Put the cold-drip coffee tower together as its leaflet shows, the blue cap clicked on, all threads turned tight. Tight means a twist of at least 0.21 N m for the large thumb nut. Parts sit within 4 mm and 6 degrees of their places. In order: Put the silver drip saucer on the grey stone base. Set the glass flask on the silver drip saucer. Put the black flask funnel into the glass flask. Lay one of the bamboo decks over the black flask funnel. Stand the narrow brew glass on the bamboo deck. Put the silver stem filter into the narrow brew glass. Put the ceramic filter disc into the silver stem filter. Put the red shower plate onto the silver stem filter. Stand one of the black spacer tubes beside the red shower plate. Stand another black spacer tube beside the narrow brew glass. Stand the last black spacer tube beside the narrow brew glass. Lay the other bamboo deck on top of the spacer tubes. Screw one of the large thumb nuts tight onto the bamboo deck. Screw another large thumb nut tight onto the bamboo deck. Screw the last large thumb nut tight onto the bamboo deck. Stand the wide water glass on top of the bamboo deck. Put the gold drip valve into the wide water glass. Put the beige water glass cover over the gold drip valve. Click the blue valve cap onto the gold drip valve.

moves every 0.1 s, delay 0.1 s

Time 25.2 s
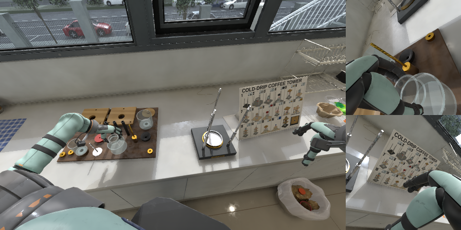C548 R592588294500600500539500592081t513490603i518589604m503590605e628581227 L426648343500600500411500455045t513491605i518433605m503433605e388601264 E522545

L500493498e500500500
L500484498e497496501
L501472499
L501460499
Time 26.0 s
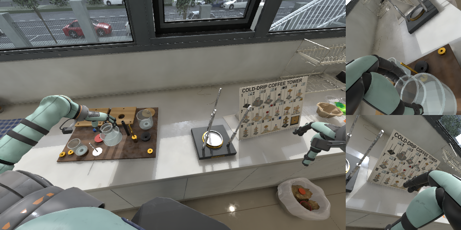C548 R592587294500600500539500592081t513490603i518589604m503590605e628581227 L426622343500600501411500455045t513490605i518433605m504433605e381588266 E522545

L518453507500503500500
L529462512500505500500
L539472516500506499500
L544482518500507499500
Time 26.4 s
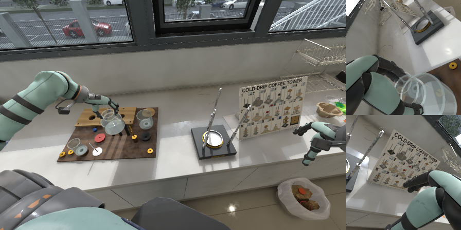C548 R592587294500600500539500592081t513490603i518589604m503590605e629581227 L436604347499600500408499460045t513490605i518433605m504433605e379575276 E522545

L547489517500507499500e518495542
L548493516501507499500e523503541
L549497514501508499500e527508540
L550500512501508499500e531513538
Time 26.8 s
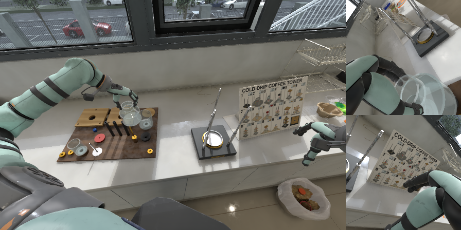C548 R592587294500600500539500592081t513490603i518589604m503590605e628581227 L454601354500600500405500469045t513490605i518433605m504433605e386572294 E522545

L552503509501508499500e534516535
L552505506501508499500e537517532
L552508503501508499500
L551511500501508500500
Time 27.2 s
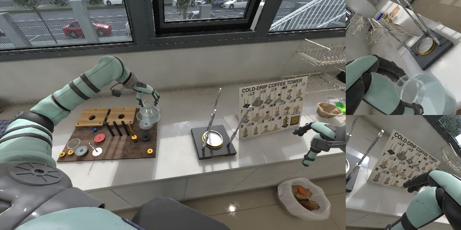C548 R592588294500600500539500592081t513490603i518589604m503590605e628581227 L479603359500600500402500482045t513490605i518433605m504433605e401577310 E522545

L551514497501508500500
L550516494500507499500
L549517493500507499500
L549518492501507499500
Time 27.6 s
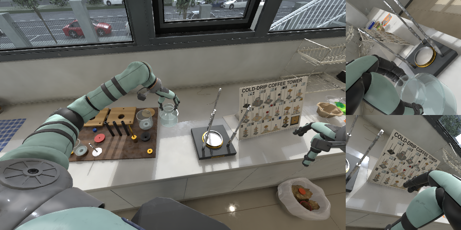C548 R592587294500600500539500592081t513490603i518589604m503590605e628581227 L500610357499600499400499493045t513490605i518433605m504433605e417584318 E522545

L549519491501508499500e543519507
L549519491501508499500
L549519491501507499500
L548519491501507500500
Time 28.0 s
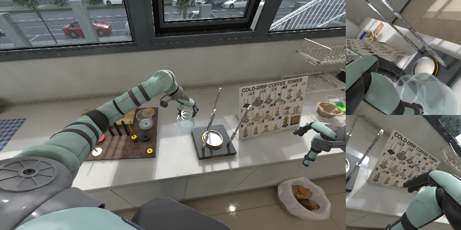C548 R591587294500600500539500592081t513490603i518589604m503590605e628581227 L522619354500600499400500505045t513490605i518433605m504433605e435590322 E522545

L548519491501507500500
L548519491501507499500
L547518491501508499500
L544517491501507499500
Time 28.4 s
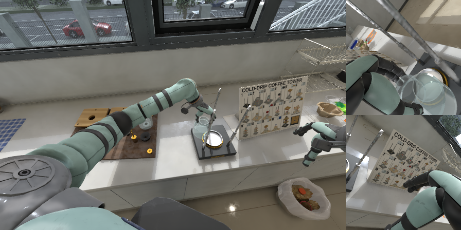C548 R591587294500600500539500592081t513490603i518589604m503590605e628581227 L542628351500600499401500515045t513490605i518433605m504433605e454593322 E522545

L536514492501505500500
L526509494501504500500
L515505496501503499500
hold
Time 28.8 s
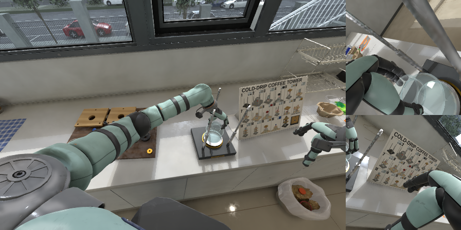C548 R591587294500600500539500592081t513490603i518589604m503590605e628581227 L555634349499600499403499522045t513490605i518433605m504433605e471591319 E522545

hold
hold
hold
hold
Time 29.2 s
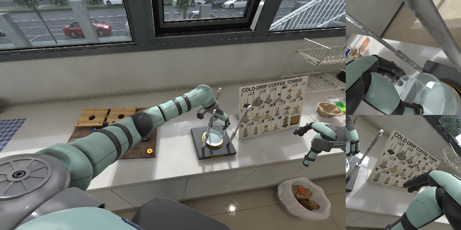C548 R591587294500600500539500592081t513490603i518589604m503590605e628581227 L557635348500600500403500523045t513490605i518433605m504433605e473592319 E522545

L499502498
L498506498
L498506499
L499505499501500499500
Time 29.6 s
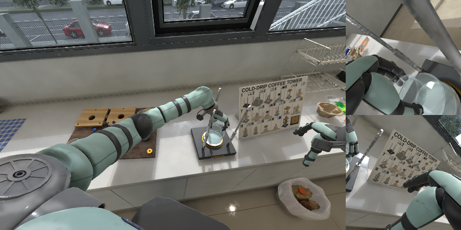C548 R591587294500600500539500592081t513490603i518589604m503590605e628581227 L557637348500600500403500523045t513490605i518433605m504433605e472592318 E522545

L499504499
L498504499
L498504499
L498504499
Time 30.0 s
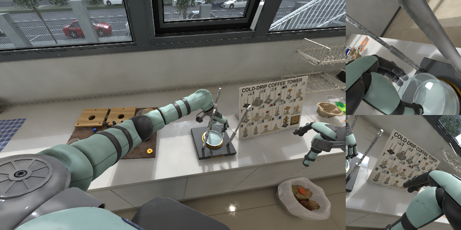C548 R591587294500600500539500592081t513490603i518589604m503590605e628581227 L557640348501600500403500523045t513490605i518433605m504433605e473594317 E522545

L499502499
hold
hold
L498498500
L497498500
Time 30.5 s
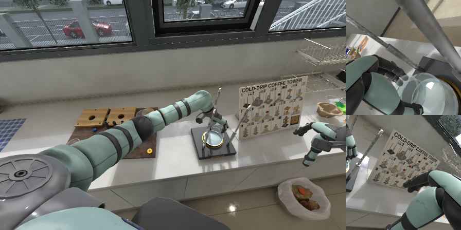C548 R591587294500600500539500592081t513490603i518589604m503590605e628581227 L557641348501600500403501523045t513490605i518433605m504433605e473594317 E522545

hold
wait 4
L498499499
L497499499
hold
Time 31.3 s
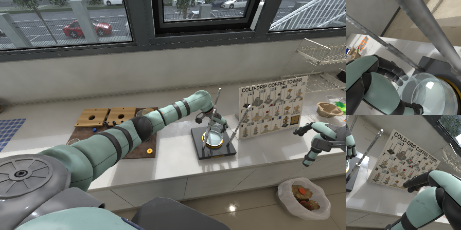C548 R591587294500600500539500592081t513490603i518589604m503590605e628581227 L556641348501600500403501523045t513490605i518433605m504433605e472594317 E522545

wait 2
Lt501486499i499510499m500505499
Lt500501500i500501500m500501500
Li500499500m500499500
Lt500501500i500498500m500498500
Lt500501500i500498500m500498500
Lt500502500i500498500m500497500
Lt500507500i500492500m500492500
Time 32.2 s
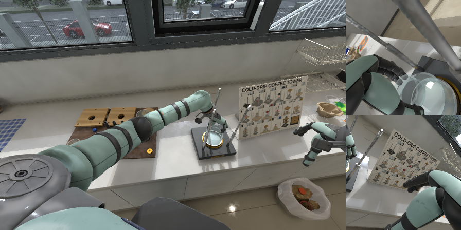C548 R591587294500600500539500592081t513490603i518589604m503590605e628581227 L556641348501600500403500523050t513493605i518430606m503431606e472594317 E522545

Lt500506500
Lt500504500i499495500
hold
hold
hold
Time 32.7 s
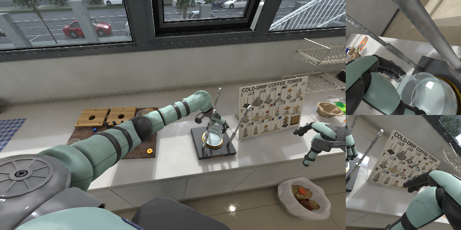C548 R591587294500600500539500592081t513490603i518589604m503590605e628581227 L556641348501600500403500523063t513499605i518423606m503423606e472594317 E522545

L499489499t500504500i500495500m500495500
L498480499500499500500
L495478498500496500500
L490481496500493500500
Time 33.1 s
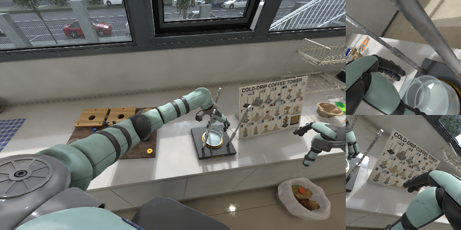C548 R591587294500600500539500592081t513490603i518589604m503590605e628581227 L556636348501600501402500522071t513502605i518419606m503419606e471593318 E522545

L483488493499488500500
L478495491499484500500
L477499491500483500500
L477502491500482500500
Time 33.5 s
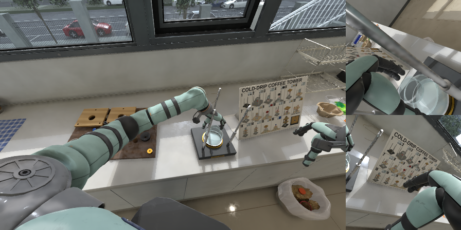C548 R591587294500600500539500592081t513490603i518589604m503590605e628581227 L548632345500600501400500502072t513503605i518418606m503418606e460596319 E522545

L477503490499482500500
L477503490499483500500
L478504490500483500500
L478504490500482500500e481514486
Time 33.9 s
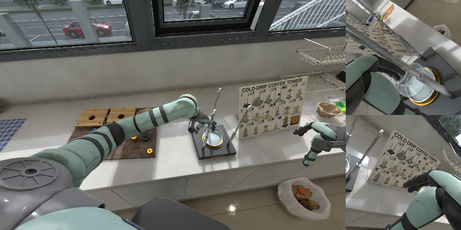C548 R591587294500600500539500592081t513490603i518589604m503590605e628581227 L538634342500600501403501474072t513503605i518418606m503418606e448601316 E522545

L477504490499482501500
L477503490499482501500
L477503491500482500500
L477504491500482500500
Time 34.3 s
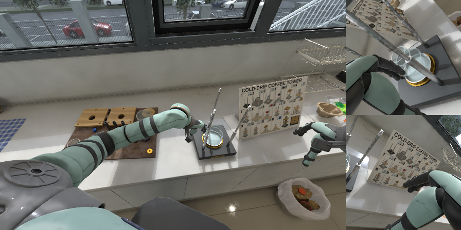C548 R592587294500600500539500592081t513490603i518589604m503590605e628581227 L528636338500600500414500448072t513503605i518418606m503418606e439607311 E522545

L478504490500483500500
L478504491500483500500
L478504492500482501500
L478504492500482501500
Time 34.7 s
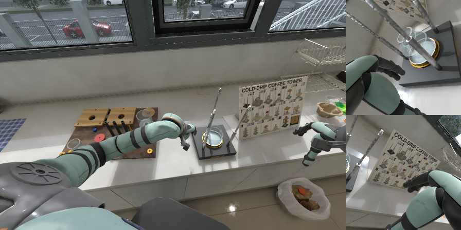C548 R592587294500600500539500592081t513490603i518589604m503590605e628581227 L519638334501600500431501427072t513503605i518418606m503418606e432612303 E522545

L478504493500482500500
L478504494500482500500
L478504496500482501500
L479504497500482501500
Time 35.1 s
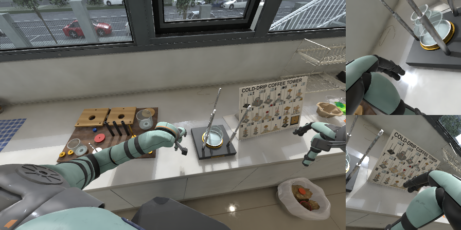C548 R592587294500600500539500592081t513490603i518589604m503590605e628581227 L509641332501600500454501411072t513503605i518418606m503418606e428617295 E522545

L479504498500482501500
L479504499500482501500
L479504500500483501500
L479504502500483500500
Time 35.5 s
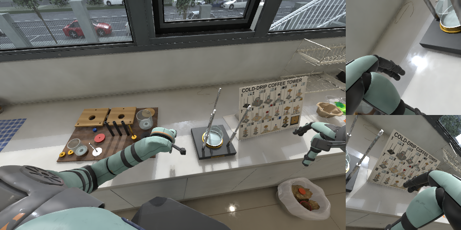C548 R592587294500600500539500592081t513490603i518589604m503590605e628581227 L500643332500600500481500402072t513503605i518418606m503418606e428622286 E522545

L479505503500482500500
L479505504500482501500e504506487
L479504506500482501500e504505490
L479504507500482501500
